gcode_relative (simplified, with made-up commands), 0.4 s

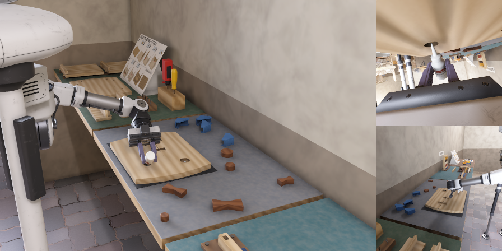R 644 -44 913, -55 -68 -49, 77 -64 1, 29. Base. Camera -303 -833 1535, 77 51 -38, 56 -83 2

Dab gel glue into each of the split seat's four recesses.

G91 G1 X44.1 Y19.9 Z17.2 A0.1 B0.0 C5.8 S25.3
